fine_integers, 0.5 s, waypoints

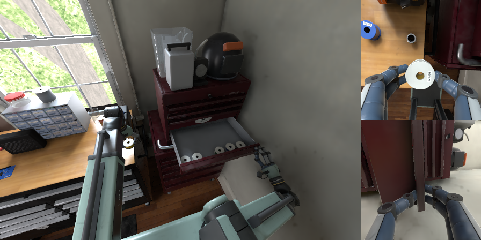R 331 -551 963, 98 0 21, -21 0 98, 6, tips 0 -11 145, 12 12 147, -12 12 146. L 561 121 987, 14 0 -99, 0 -100 0, 47, tips 0 32 145, 12 -32 146, -12 -32 146. Camera 40 -24 1594, 70 -21 -68, -28 -96 0
33136,-55147,96286,10486,10537,13022,631,0,-1128,14518,1151,1211,14663,-1151,1216,14635,56069,12134,98744,31325,4,2149,4676,0,3170,14497,1152,-3246,14628,-1151,-3186,14618

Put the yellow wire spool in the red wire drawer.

32633,-55102,96209,10551,10588,12969,3469,0,-2693,14535,1152,2409,14692,-1152,2412,14664,52592,1638,100654,31342,299,1863,3182,0,834,13813,1152,-1268,14141,-1151,-1306,14130
